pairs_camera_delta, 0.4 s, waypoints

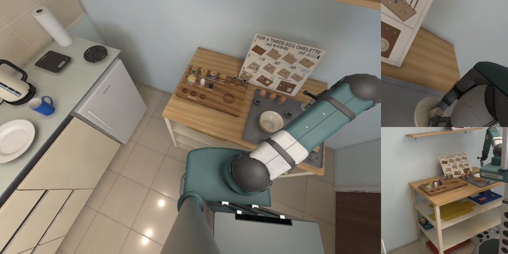R 733 -132 886, 1 39 92, 80 -55 22, 3, tips 15 34 124, 16 59 125, 6 45 63. Base. Camera 1727, 0 -39 -92

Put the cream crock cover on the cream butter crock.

position x=-138 y=-62 z=-13 rotation rx=-0.1 ry=-4.7 rz=-10.1 grip=-3 thumb thumb_x=+1 thumb_y=+14 thumb_z=-4 index index_x=+2 index_y=-13 index_z=-4 middle middle_x=+0 middle_y=+0 middle_z=+0 | base forward=+0 left=+0 turn_left=+0.0
